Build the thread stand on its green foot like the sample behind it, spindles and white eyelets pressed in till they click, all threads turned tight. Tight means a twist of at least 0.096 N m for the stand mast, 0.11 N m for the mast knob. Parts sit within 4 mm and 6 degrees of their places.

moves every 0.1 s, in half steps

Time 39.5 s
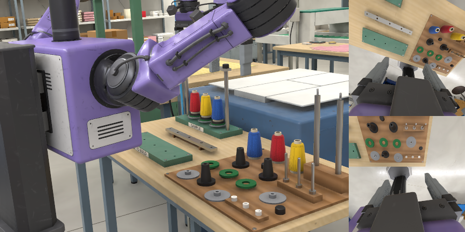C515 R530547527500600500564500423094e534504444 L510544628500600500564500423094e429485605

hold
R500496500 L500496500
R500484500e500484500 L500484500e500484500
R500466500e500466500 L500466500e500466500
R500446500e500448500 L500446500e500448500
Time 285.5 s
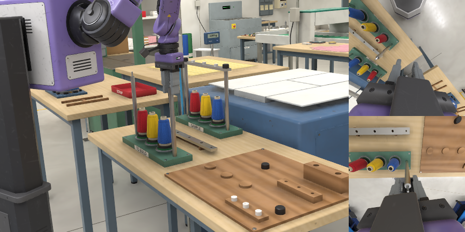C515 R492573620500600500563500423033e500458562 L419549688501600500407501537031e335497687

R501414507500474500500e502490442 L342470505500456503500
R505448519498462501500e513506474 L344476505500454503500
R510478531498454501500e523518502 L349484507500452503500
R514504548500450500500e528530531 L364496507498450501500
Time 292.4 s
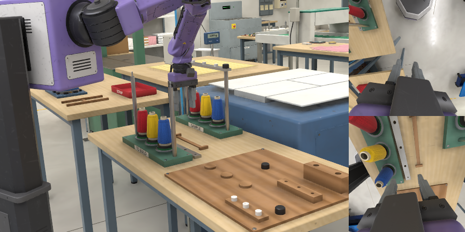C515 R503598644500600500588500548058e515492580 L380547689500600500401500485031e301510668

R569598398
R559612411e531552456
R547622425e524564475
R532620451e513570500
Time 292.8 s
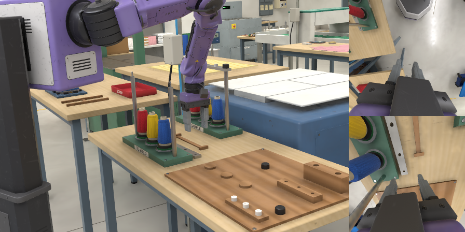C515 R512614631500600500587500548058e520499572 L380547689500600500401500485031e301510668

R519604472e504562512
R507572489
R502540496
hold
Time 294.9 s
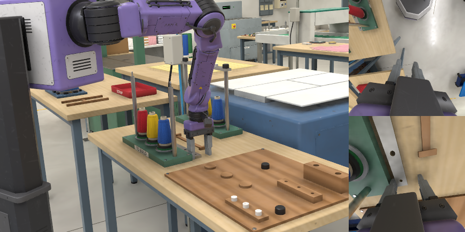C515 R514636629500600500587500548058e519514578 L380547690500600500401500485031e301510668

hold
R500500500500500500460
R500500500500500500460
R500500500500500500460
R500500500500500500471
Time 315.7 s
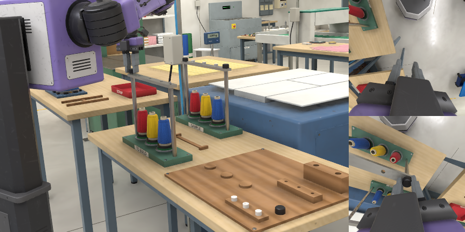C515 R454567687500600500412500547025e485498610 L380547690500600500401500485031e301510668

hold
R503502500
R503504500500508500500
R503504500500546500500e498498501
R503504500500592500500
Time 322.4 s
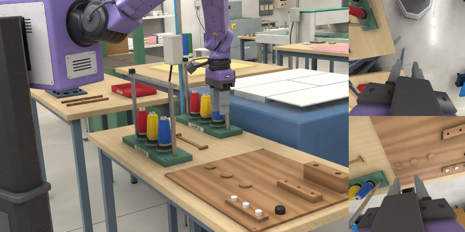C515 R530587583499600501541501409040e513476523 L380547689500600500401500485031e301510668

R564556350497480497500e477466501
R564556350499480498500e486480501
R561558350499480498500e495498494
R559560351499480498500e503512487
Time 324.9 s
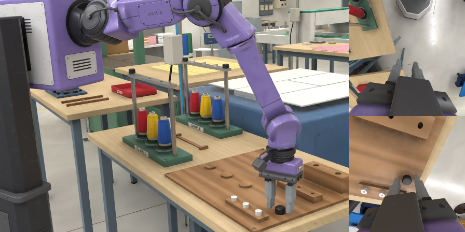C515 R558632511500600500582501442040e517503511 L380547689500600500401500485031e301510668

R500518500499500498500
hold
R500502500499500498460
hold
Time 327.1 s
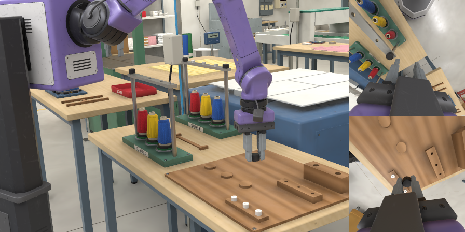C515 R545605538501600500598499517024e513475528 L441551688499600500405499531039e355495689

R455412622498444501500 L614556495500532497500e613538496
R455412625500446500500 L580552497500530497500e579536495
R454414628500446500500 L544536497500522497500e542526497
R453414629501448502500 L520522499e520518499
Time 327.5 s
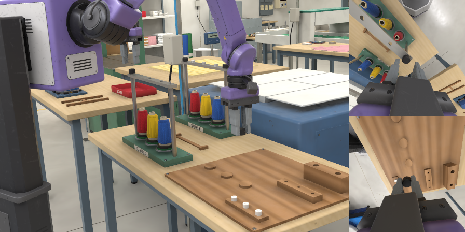C515 R539592556501600499590500544024e507463537 L454559687499600500410500544039e369500688

R450416628501448502500
R447416628501448502500
R446418627501446502500
R443418626500446500500
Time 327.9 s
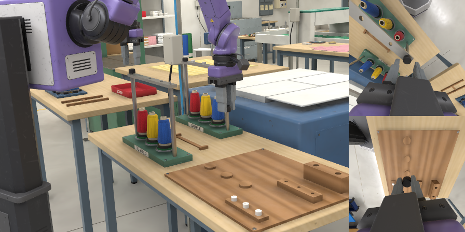C515 R531580575500600500575500566024e499456542 L454559687500600500411500546039e370501688

R439420625500446500500
R434422621500446500500
R428426615501446502500
R425430610501444502500
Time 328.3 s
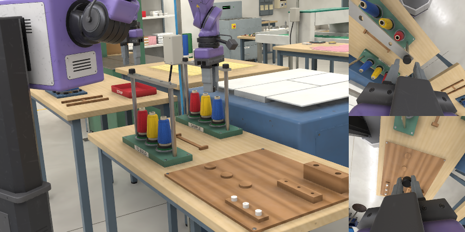C515 R521569593501600499554500584024e493452545 L454559687500600500411500546039e370501688

R423436602501444502500
R422440594501444502500e494496505
R420448586501446502500e501500504
R418452577501446502500
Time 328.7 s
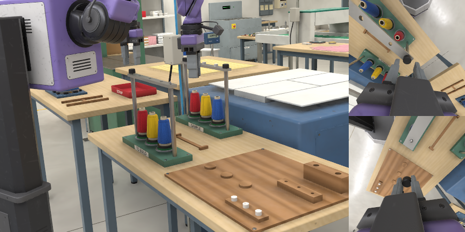C515 R510560607501600500528500596024e491450546 L454559687500600500411500546039e370501688

R421460567501446502500
R423468557501444502500
R431476548501444502500
R436484539501444502500
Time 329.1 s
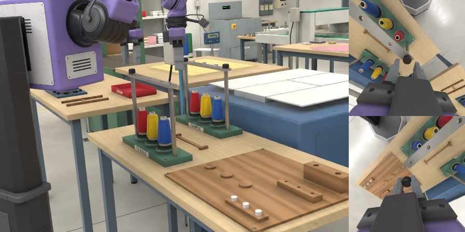C515 R499555615501600500500500600024e491450548 L454559687500600500411500546039e370501688

R447494530501446502500
R459502523501448502500
R473508514500454500500
R484512508500462500500
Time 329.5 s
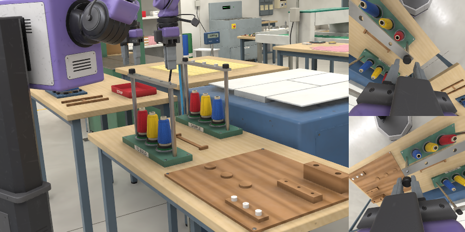C515 R492555619500600500474500597024e493451550 L454559687500600500411500546039e370501688

R491510505500474500500
hold
hold
hold
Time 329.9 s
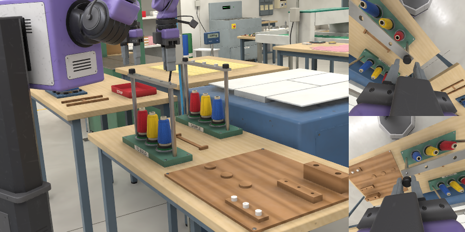C515 R492556619500600500466500594024e495453551 L454559687500600500411500546039e370501689

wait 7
R500516500 L499512498
R500534500 L497528497
R500548500 L497542497
R500550500 L499548498
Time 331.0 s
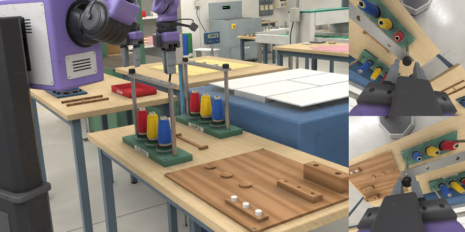C515 R492560619500600500466500594024e495453553 L454562687500600500411500546039e370502689

R500538500 L499538498
R499526498
R499516498
R499512498
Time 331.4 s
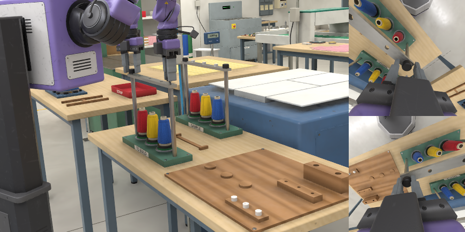C515 R492565619500600500466500594024e496454556 L454567687500600500411500546039e370504689

R500510500 L500500500
R500510500
hold
hold
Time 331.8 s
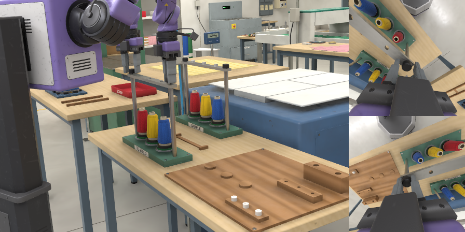C515 R492566619500600500466500594024e496455558 L454567687500600500411500546039e370504689

R500502500
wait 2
R501502502
R501504502500508500500
R500504500500544500500
R500504500500588500500
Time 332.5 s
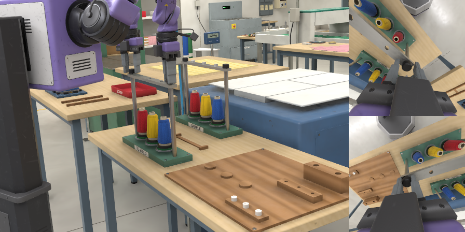C515 R492567619500600500470500595024e496454558 L454567686500600500411500546039e370504689

R500504500500626500500
R500504500500646500500
R500504500500656500500
R500506500500658500500
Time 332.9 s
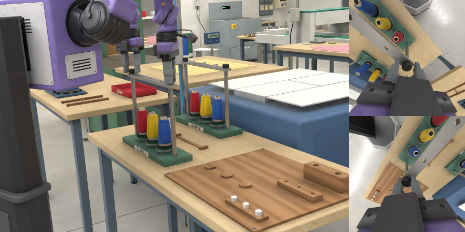C515 R491567619500600500534500594024e486450563 L454567687500600500411500546039e370504689

R500506500500658500500
R500506500500658500500
R500506500500660500500
R500506500500660500500
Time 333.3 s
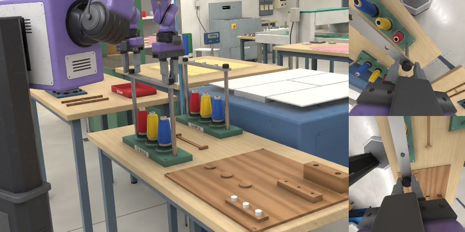C515 R491567619500600500591500542024e474447569 L454567687500600500411500546039e370504689

R500506500500660500500
R500506500498658501500
R500506500498658501500
R500506500497658500500e442508537
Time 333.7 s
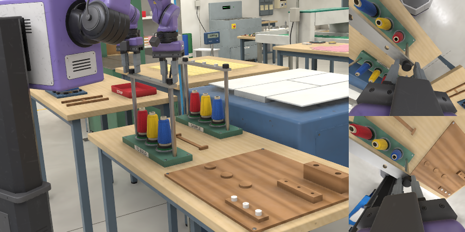C515 R492567619500600500593500464024e464446574 L454567687500600500411500546039e370504689

R500506500499660498500e459508528
R500506500499660498500e475506517
R500506500500660500500e490504510
R500506500500660500500e497502505
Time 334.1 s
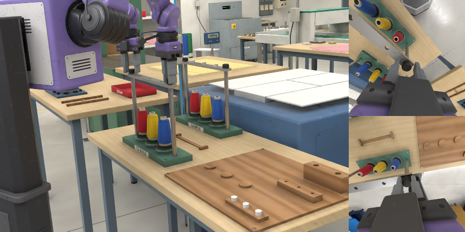C515 R491567619500600500538500408024e459447577 L454567686500600500411500546039e370504689

R500506500499658498500e499502506
R500506500499658498500e499502506
R500506500499658498500e503502503
R500506500500652500500e501502504
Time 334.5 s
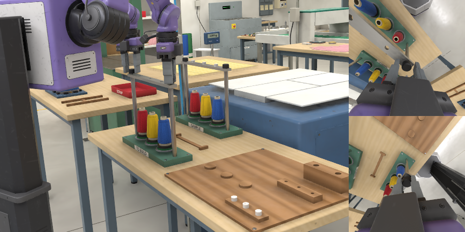C515 R492567619500600500461501408024e458447577 L454567686500600500411500546039e370504689

R500506500498616501500
hold
hold
hold
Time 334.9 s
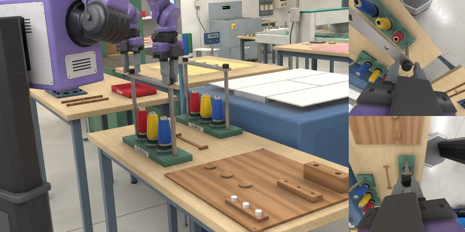C515 R492567619500600500422500437024e458447578 L453567686500600500411500546039e370504689

hold
hold
R500506500498502501513 L501500502500500500497
hold
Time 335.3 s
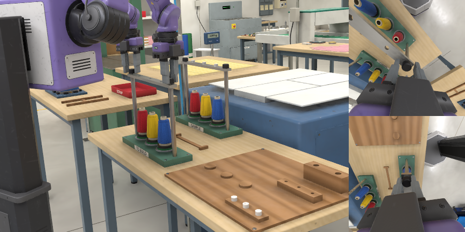C515 R492567619500600500421500439024e458447578 L454567686500600500411500546037e370504689

hold
R500500500500500500500
R499498498500492500500 L499500498500494500500
R499498498500456500500 L499500498500462500500e504496499
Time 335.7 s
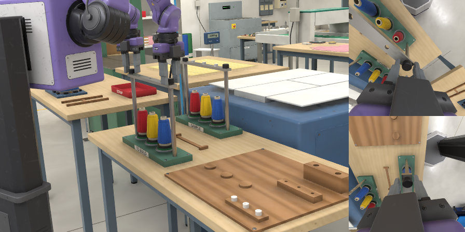C515 R492567619500600500421500439037e458447578 L454567687500600500411500545036e370504689

R499500498500414500500 L499500498500424500500
R500500500500376500500e562494468 L500500500500392500500
R501500502501358502500 L500500500500376500500
R502500499501350502500 L502500499500370500500e506466492
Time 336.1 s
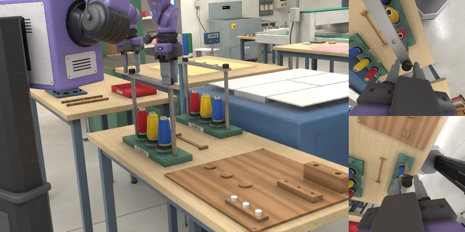C515 R491567619500600500460500408037e465447575 L454567687500600500400500504036e370501688

R502500499501348502500 L502500499500366500500
R500500500500346500500 L500500500500366500500e508468491
R500500500500346500500 L498498501500364500500
R500500503500346500500 L498500501498366501500
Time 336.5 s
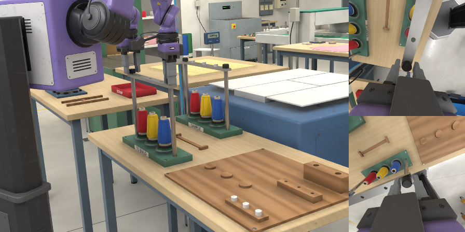C515 R492567619500600500536500407037e476447569 L454567687500600500420500440036e371495687

R501500502501348502500 L500500500498366501500e510462487
R501498502501348502500 L500500500500366500500
R502498499501348502500e583530456 L500498500500366500500
R500498500500346500500 L500500500500364500500
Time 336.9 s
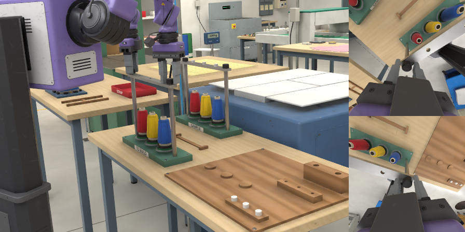C515 R492567619500600500591500459037e487450563 L454567687500600500475500403036e373489685

R500500500500346500500 L500500500500364500500e512462480
R500500500502346499500 L500500500500364500500
R501500502500348500500 L500500500500366500500
R501498502501348502500e575558459 L500498500500366500500e515460475
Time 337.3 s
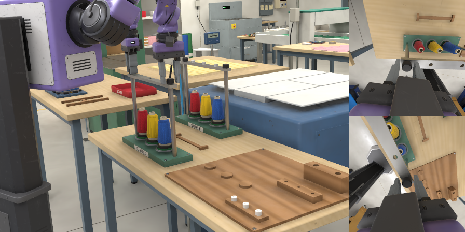C515 R491567619500600500593500536037e499456557 L454567687500600500543500410036e375483682

R501498502500348500500 L500498500500366500500
R500500500501346502500 L500498500500366500500
R500500500502346499500e560562469 L500500500500366500500e520460468
R500500500500346500500 L500500500500366500500
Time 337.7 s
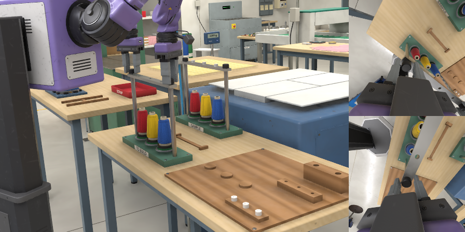C515 R491567619500600500541500591037e509465552 L454567687500600500590500457036e378477677

R500500500500346500500 L500500500500366500500e522464467
R500500500500348500500 L498500501500364500500
R500500500501354502500 L498500501500370500500
R500498500501390502500 L498498501500402500500
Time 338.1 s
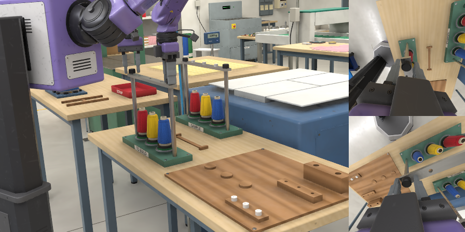C515 R491567619500600500466500594037e515473549 L454567687500600500597500524036e382472672

hold
R500498500500470500500
R500500500500490500463 L500500500500492500463
hold
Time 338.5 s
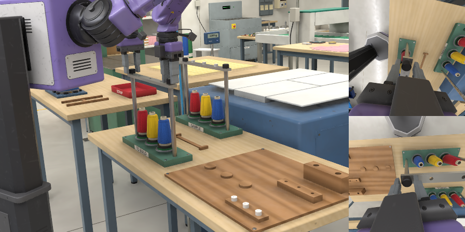C515 R492567619500600500440500580025e517476548 L454567687500600500588500547025e383469669

hold
R500500500500500500500
R500500500500508500500e502504499 L500500500500508500500
R500500500500544500500e493490503 L500500500500544500500e485516520
R500502500500588500500 L500500500500588500500
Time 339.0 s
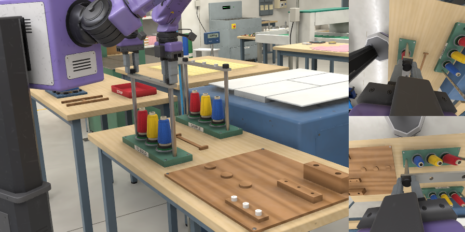C515 R492567619500600500443500582024e517476548 L454567687500600500590500544025e383470669

R500502500500626500500e471456516 L500500500500626500500
R498502501499646498500 L500500500500646500500
R500502500499654498500e458444524 L500500500500654500500e470548545
R498502501500658500500 L500500500500656500500
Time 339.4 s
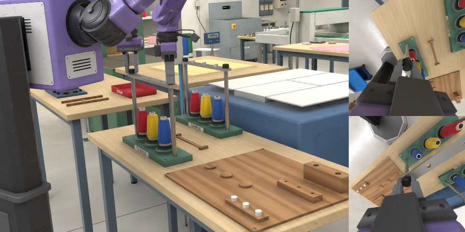C515 R492567619500600500506500600024e512469550 L454567686500600500598500479025e379475676

R498502501500660500500 L500500500500656500500
R498502501500660500500e438438535 L500500500500656500500e476552537
R498502501499660498500 L501500502500658500500
R498502501499660498500 L501500502500658500500
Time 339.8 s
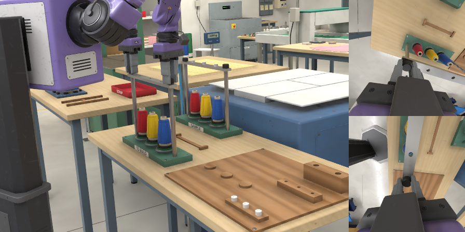C515 R492567619500600500576500565024e504460554 L454567686500600500554500416025e375482681

R500502503499660498500e426448542 L501500502500658500500e483552527
R500502503500658500500 L500500500500658500500
R500502503500658500500 L500500500500658500500e483554524
R501502502500658500500 L500500500500658500500
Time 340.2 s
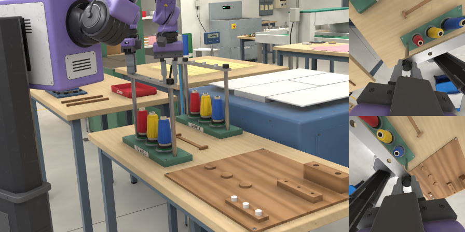C515 R491567619500600500600500490024e493453560 L454567686500600500476500403025e373490685

R501502502500660500500 L500500500500656500500
R501502502499660498500 L501500502500656500500e491546515
R501502502499660498500 L501500502500658500500
R501502502499660498500 L501500502500658500500e493552513
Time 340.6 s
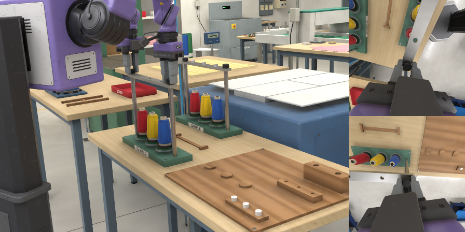C515 R491567619500600500561500421024e480448566 L454567687500600500414500449025e371496687

R501502502499658498500 L500500500500658500500
R501502502499658498500 L500500500500658500500e495546509
R503502500499658498500 L500500500500658500500
R503502500499658498500e428502541 L500500500500658500500e495546507
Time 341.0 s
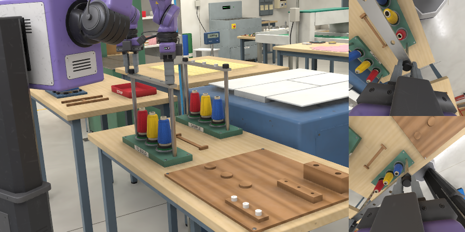C515 R491567619499600500485500401024e469446572 L454567687500600500404500527025e370503689

R502502499499660498500 L500500500500658500500
R502502499499658498500e439508536 L500500500500658500500e498546504
R502502499497658500500e455508527 L500500500500658500500
R502502499497658500500e464508522 L500500500500658500500
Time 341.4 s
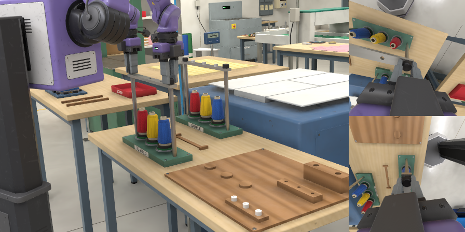C515 R491567619500600501418500442024e459447577 L453567687500600500452500588025e370510689

R502502499497658500500 L500500500500656500500
R500502497497652500500 L500500500500650500500
R500502497497614500500 L500500500500612500500e502532499
R499502498499570498500 L500500500500570500500
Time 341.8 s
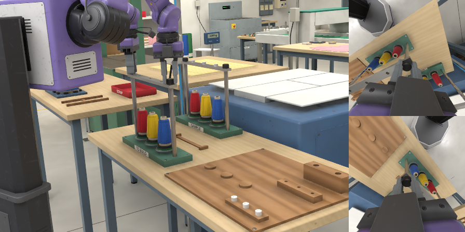C515 R492567619500600500401500515024e453449580 L453567687500600500526500597025e370515690

hold
R499502498500512500500
hold
hold
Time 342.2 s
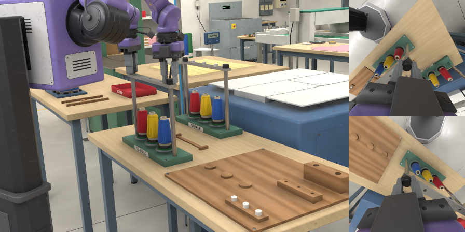C515 R492567619500600500404500529024e451449581 L454567687500600500539500592025e370517689

R499502498498500501513 L500500500500500500512
hold
hold
hold
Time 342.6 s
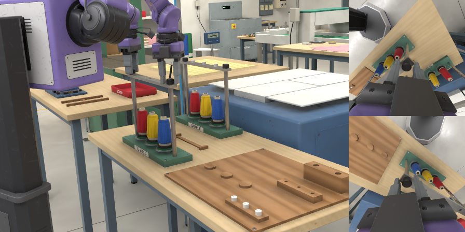C515 R491567619500600500404500529037e451449582 L454567687500600500539500592037e370517689

R500500500500492500500 L500500500500492500500
R500500500500456500500 L500500500500456500500
R500500500500412500500 L500500500500414500500
R500500500500376500500 L500500500500378500500e501466502
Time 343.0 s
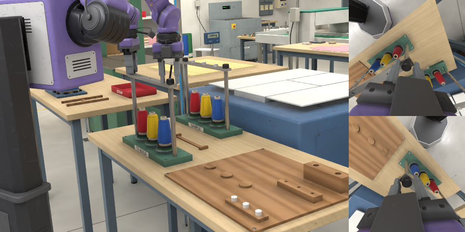C515 R491567619500600500400500507037e453449581 L454567687500600500517500599037e370515689

R502500499501356502500e568486463 L502500499500358500500
R500500500501350502500 L502500499500350500500
R500500500501346502500 L500498500500346500500e502462499
R500500500501346502500 L500498500500346500500
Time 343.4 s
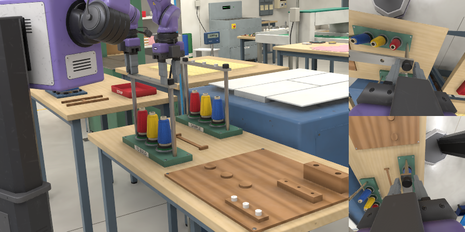C515 R492567619500600500423500436037e462447576 L454567687500600500445500584037e370510689

R500498500501346502500 L500498500500346500500
R500498500501346502500e575504459 L500500500500346500500e503458495
R501498502500346500500 L500500500500346500500
R501500502500346500500 L500500500500346500500e505462493
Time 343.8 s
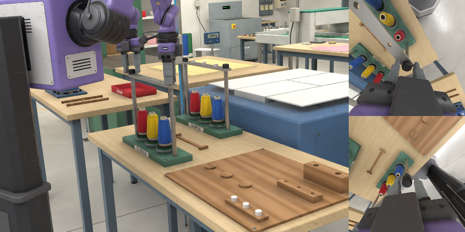C515 R491567619500600500491500400037e473447570 L454567687500600500402500521037e370503689

R501500502500346500500e578516457 L500498500500346500500
R500500500501346502500 L500498500500346500500
R500500500501346502500 L500500500500346500500
R500498500501346502500 L500500500500346500500e510454487
